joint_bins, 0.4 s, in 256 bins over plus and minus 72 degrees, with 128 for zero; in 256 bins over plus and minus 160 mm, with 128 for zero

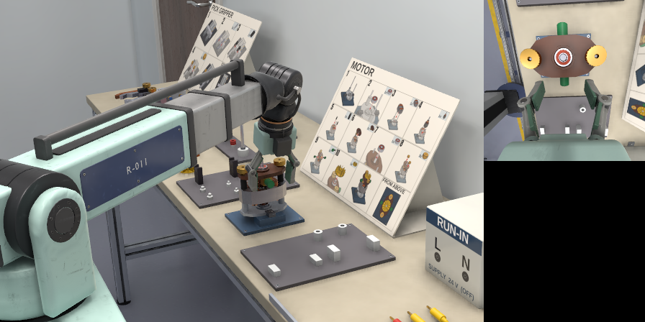R joints -33 90 88 88 12 -82 122, 588 400 100, 0 25 -97, 100 -1 0, 70. Torso joints 640. Base. Camera -27 -997 729, 34 87 -36, 92 -39 -6

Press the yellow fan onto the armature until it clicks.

129 134 128 128 129 123 128 187 128 128 128 128
